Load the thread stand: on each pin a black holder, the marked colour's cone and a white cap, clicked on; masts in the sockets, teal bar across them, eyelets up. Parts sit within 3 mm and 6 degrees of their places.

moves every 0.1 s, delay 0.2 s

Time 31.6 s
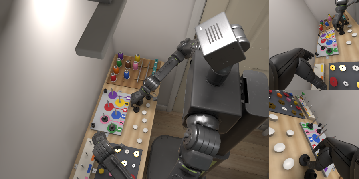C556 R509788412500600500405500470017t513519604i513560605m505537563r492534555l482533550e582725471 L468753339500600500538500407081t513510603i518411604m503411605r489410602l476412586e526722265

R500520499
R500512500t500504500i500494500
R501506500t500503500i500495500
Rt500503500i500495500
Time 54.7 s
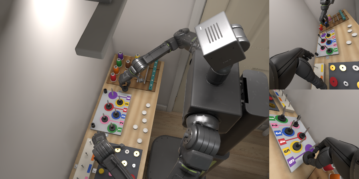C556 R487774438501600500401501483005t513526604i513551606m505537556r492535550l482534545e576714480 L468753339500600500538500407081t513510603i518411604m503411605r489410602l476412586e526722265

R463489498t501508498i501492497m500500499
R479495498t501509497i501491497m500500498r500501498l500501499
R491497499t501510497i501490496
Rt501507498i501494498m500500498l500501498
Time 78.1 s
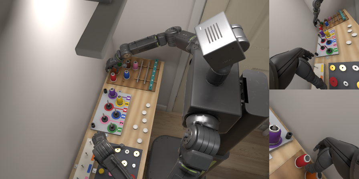C556 R469778472501600500400501501031t513509604i512569605m505536562r492534555l482533550e563710479 L468753339500600500538500407081t513510603i518411604m503411605r489410602l476412586e526722265

R500524498t500505500i500495500
R500522498t500505500
R501514499t500505500i500495500
Rt500504500i500494500
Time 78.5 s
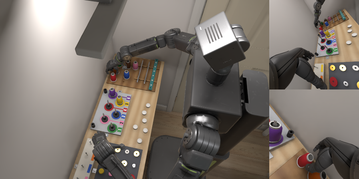C556 R469783471501600500400501501028t513511605i512567606m505536562r492534555l482533550e561713477 L468753339500600500538500407081t513510603i518411604m503411605r489410602l476412586e526722265

Rt500504500i500494500
Rt500499500i500494500
Ri500494500
Rt500504499i500495499
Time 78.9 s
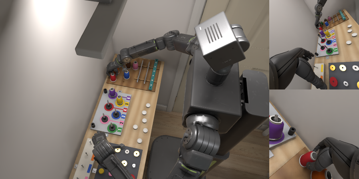C556 R469787471501600500400501501020t513516605i512561606m505536562r492534555l482533550e561714476 L468753339500600500538500407081t513510603i518411604m503411605r489410602l476412586e526722265

R501494500t501510498i501493498m500500499r500500499l501500499
R501483500t501516497i502490497m501500497r500500497l501500498
R501467497t501514498i502489497
R500450491m500500497l501500498
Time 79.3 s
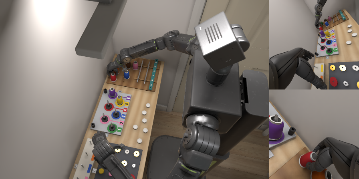C556 R469787471501600500400501501019t513515604i512558605m505536562r492534555l482533550e561714476 L468753339500600500538500407081t513510603i518411604m503411605r489410602l476412586e526722265

R499445478500497501500i501488497m500500497r500500498l500500498
R498451460500492501500r500500498
R497464444500488500500
R496476434500487500500m500500497r500500498l500500498e483502493
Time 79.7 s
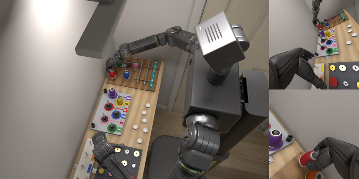C556 R468773468500600500400500500018t513517604i513559605m505536558r492534552l483533547e563709480 L468753339500600500538500407081t513510603i518411604m503411605r489410602l476412586e526722265

R496485429500487500500
R496489428499487500500
R496491428499487500500m500501498r500501498l500501498
R496492428499488500500
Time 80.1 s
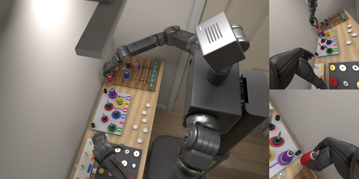C556 R467763448500600501401500486018t513517604i513559605m505536555r492534550l482533545e559709479 L468753339500600500538500407081t513510603i518411604m503411605r489410602l476412586e526722265

R497494435500489500500
R498499449500490500500
R499501467500492500500r499501499l500501500
R500501484
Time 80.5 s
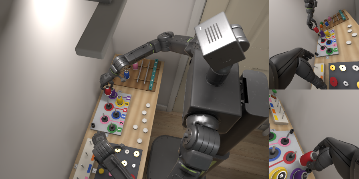C556 R465761424500600500404500472018t513517604i513559605m505537553r492535548l482534543e551714471 L468753339500600500538500407081t513510603i518411604m503411605r489410602l476412586e526722265

hold
hold
hold
hold
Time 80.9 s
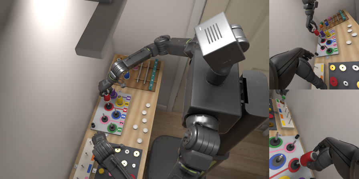C556 R464761415500600500406500466018t513517604i513559605m505537553r491535547l482535543e547715468 L468753339500600500538500407081t513510603i518411604m503411605r489410602l476412586e526722265

R501505500
R502511501
R502523501
R501533500
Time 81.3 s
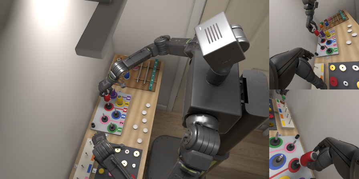C556 R464762415500600500406500466018t513517604i513559605m505537553r491536547l482535543e547716468 L468753339500600500538500407081t513510603i518411604m503411605r489410602l476412586e526722265

R501538500
R501536500e500510491
R502532500
R502526500t500509498i501491498
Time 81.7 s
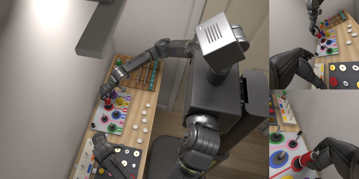C556 R464773416500600500406500466018t513517604i513559605m505537553r491536547l482535543e548719465 L468753339500600500538500407081t513510603i518411604m503411605r489410602l476412586e526722265

R501518500t500503500i500497500
R501512500t500499500i500501500
R501507500t500499500i500501500
Rt500498500i500502500
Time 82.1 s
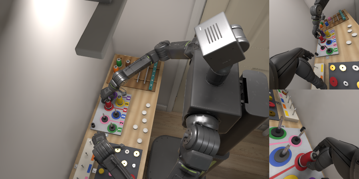C556 R465782416500600500406500466020t513516605i512560606m505537553r491536547l482535543e549722463 L468753339500600500538500407081t513510603i518411604m503411605r489410602l476412586e526722265

Rt500498500i500502500
Rt500494500i500507500m500500501r500500501l500500501
Rt500494500i500508500m500499505r500499504l500499503
Rt500496500m500498506r500499503
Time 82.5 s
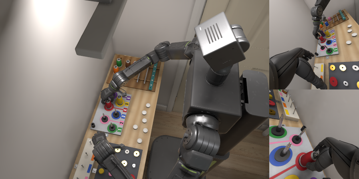C556 R465783416500600500406500466023t512514605i512562606m505537553r491536547l482535543e549722462 L468753339500600500538500407081t513510603i518411604m503411605r489410602l476412586e526722265

Rm500499506r500499506l501498504
R501494500m500500505l501499503
R501486501l500500502
R505476509500502500500r500500502l500500501
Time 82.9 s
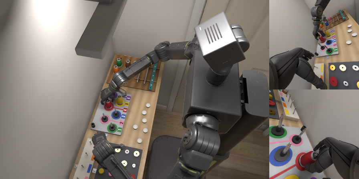C556 R465783416500600500406500466030t512509605i512569606m505536559r491534552l482533547e549722462 L468753339500600500538500407081t513510603i518411604m503411605r489410602l476412586e526722265

R511468522500504500500l500500501
R517470536500507500500m500500501
R522480549500509500500
R526492555500510500500l501500501
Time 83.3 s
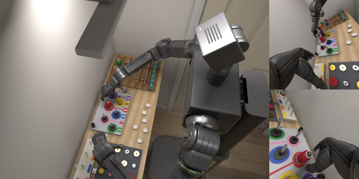C556 R466775420500600500405500469031t512509605i512569606m505536562r491534555l482533549e550720466 L468753339500600500538500407081t513510603i518411604m503411605r489410602l476412586e526722265

R527500558500511500500
R527504559500511500500
R527505559500511499500
R526505559500511500500e530477520
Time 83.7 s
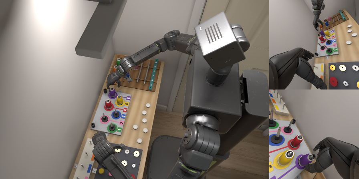C556 R475772438500600500402500480031t512509605i512569606m505536562r491534555l482533550e562714476 L468753339500600500538500407081t513510603i518411604m503411605r489410602l476412586e526722265

R527505559500511500500
R527505559500510500500
R527507559500510500500
R523507551500509500500
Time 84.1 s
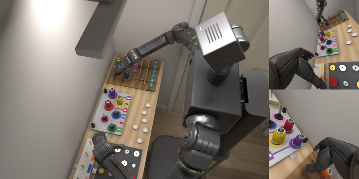C556 R484774459500600500400500493031t512509605i512569606m505536562r491534555l482533550e573707483 L468753339500600500538500407081t513510603i518411604m503411605r489410602l476412586e526722265

R518508538500508500500
R511507524501506500500
hold
hold
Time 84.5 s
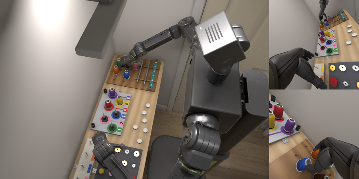C556 R491777475500600499400500503031t512509605i512569606m505536562r491534555l482533550e580701487 L469753340500600500538500407081t513510603i518411604m503411605r489410602l476412586e526722265

hold
hold
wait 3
R501500498
hold
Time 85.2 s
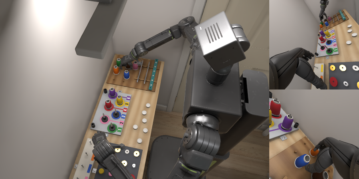C556 R492778477500600500400500505031t512509605i512569606m505536562r491534555l482533550e581701487 L468753339500600500538500407081t513510603i518411604m503411605r489410602l476412586e526722265

hold
hold
R501510499
R500520498t500503500i500498500
R500525498t500505500i500496500
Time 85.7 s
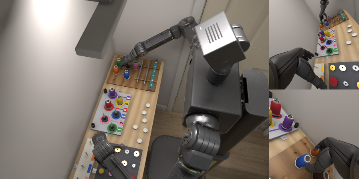C556 R492778477500600500400500505031t512509605i512569606m505536562r491534555l482533550e581701487 L468753339500600500538500407081t513510603i518411604m503411605r489410602l476412586e526722265

R501522499i500495500
R501514499500500500500t500504500i500495500
Rt500504500i500494500
Rt500504500i500494500
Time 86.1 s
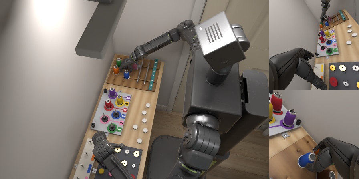C556 R492785476500600500400500505025t512513605i512566606m505536562r491534555l482533550e580705485 L468753339500600500538500407081t513510603i518411604m503411605r489410602l476412586e526722265

Rt500499500i500494500
hold
Rt500505499i501495499
R501494500t501512498i501492498m500500498r500500498l500500498
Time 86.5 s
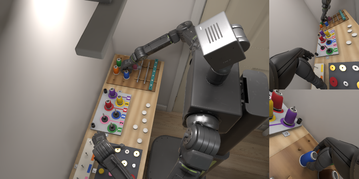C556 R492787476500600500400500505020t512516605i512561606m505536562r491534555l482533550e579706484 L469753339500600500538500407081t513510603i518411604m503411605r489410602l476412586e526722265

R501485500t501516497i502489497m500500497
R500470496t501514497r500500497
R499455490i502488497m500500497l501500498
R496450477500497500500t501513498m500500497r500500498
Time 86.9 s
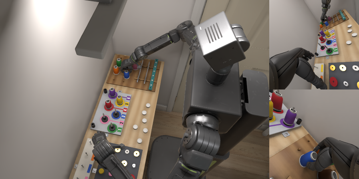C556 R492785476500600500400500505018t513517604i513559605m506536561r492534554l482533548e580705485 L468753339500600500538500407081t513510603i518411604m503411605r489410602l476412586e526722265

R493455461500493500500i501487497r500500498l501500498
R491468446500489500500
R489479437500488500500m500500497r500500498l500500498
R488487434500488500500e476518490
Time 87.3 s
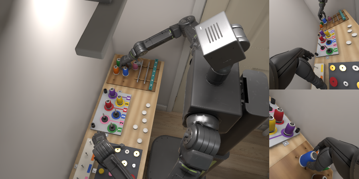C556 R490771470500600500400500502018t512517604i513559605m506536557r492534552l483533546e581699487 L469753339500600500538500407081t513510603i518411604m503411605r489410602l476412586e526722265

R488490433499488500500
R488491432499488500500t502513497m500501498r500501498l500501498
R488491432499488500500
R488491432500488500500
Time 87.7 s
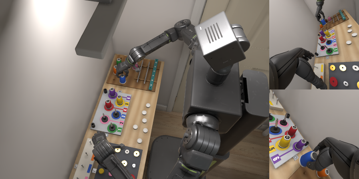C556 R486765448500600500401500488018t512517605i512559605m506536555r492534550l482533545e574704485 L468753339500600500538500407081t513510603i518411604m503411605r489410602l476412586e526722265

R488491432500488500500
R489492432500488500500m500501499r500501499l500501500
R488493433499489500500
R490496441499490500500
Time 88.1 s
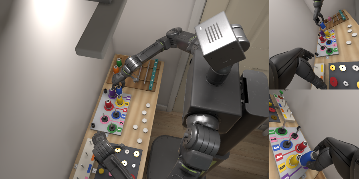C556 R481762425501600500403501474018t513517604i512559605m506537553r492535548l482534543e563713477 L468753339500600500538500407081t513510603i518411604m503411605r489410602l476412586e526722265

R492499454500492501500
R496502471500494501500
hold
R501500495499498500500
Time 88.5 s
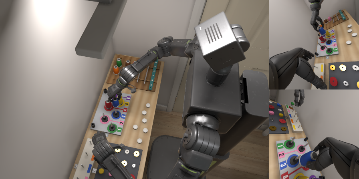C556 R477761405501600500407501463019t513517604i512559605m506538552r492536548l482535543e552719467 L468753339500600500538500407081t513510603i518411604m503411605r489410602l476412586e526722265

hold
hold
hold
hold
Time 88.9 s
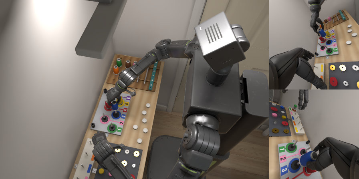C556 R477761401500600500408500460019t513517604i512559605m506538552r492536548l482535543e550720465 L468753339500600500538500407081t513510603i518411604m503411605r489410602l476412586e526722265

Rt500512498r499501499
R501500501
R501500502
hold
hold
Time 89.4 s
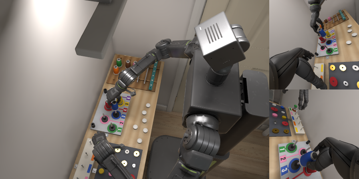C556 R477761401500600500408500460019t513517605i512559605m506538552r491536547l482535543e550720465 L468753339500600500538500407081t513510603i518411604m503411605r489410602l476412586e526722265

hold
R501504500e498498500
R501510500
R501522500
R501532500
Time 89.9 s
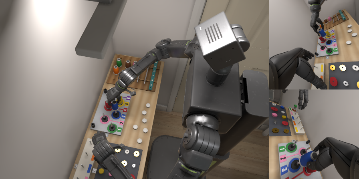C556 R477762401500600499408500460019t512517605i512559605m506538552r491536547l482535543e550720466 L468753339500600500538500407081t513510603i518411604m503411605r489410602l476412586e526722265

R501537500
R501536501
R502532500
R502526500t501510498i501491498
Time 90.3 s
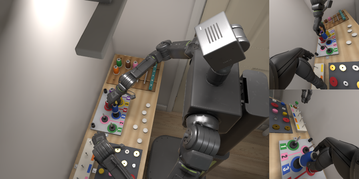C556 R477771401501600500408500460019t512517605i512559605m506538552r491536547l482535543e551723464 L468753339500600500538500407081t513510603i518411604m503411605r489410602l476412586e526722265

R501519500t500503500i500497500
R501512500t500499500i500501500
R501507500t500499500i500501500
Rt500498500i500502500
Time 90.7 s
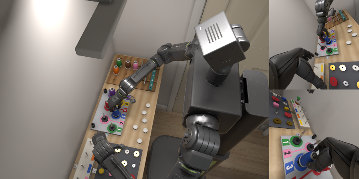C556 R477781401501600499408500460020t512517605i512559606m506538552r491536547l482535543e553726461 L468753339500600500538500407081t513510603i518411604m503411605r489410602l476412586e526722265

Rt500498500i500502500
Rt500494500i500507500m500499502r500499501l500500501
Rt500494500i500508500m500499505r500500503l500500502
Rt500496500m500498506r500499504l500498504
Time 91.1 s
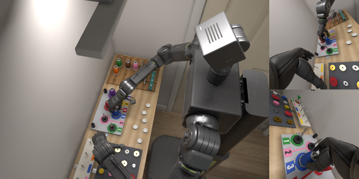C556 R477783401500600500408500460023t512514605i512562606m506538552r491536547l482535543e553726461 L468753339500600500538500407081t513510603i518411604m503411605r489410602l476412586e526722265

Rm500499506r501497504l500499503
R501494502i501501500m500500505r501498504l501498504
R502484504r500499504l501499503
R506476515m500500502
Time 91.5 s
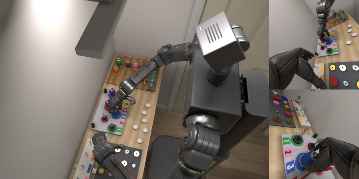C556 R477783401500600500408500460031t512509605i512569606m506536558r491535551l481534546e553726461 L468753339500600500538500407081t513510603i518411604m503411605r489410602l476412586e526722265

R511471532
R516475549m500500501r500500501l500500501
R520485560
R521494565
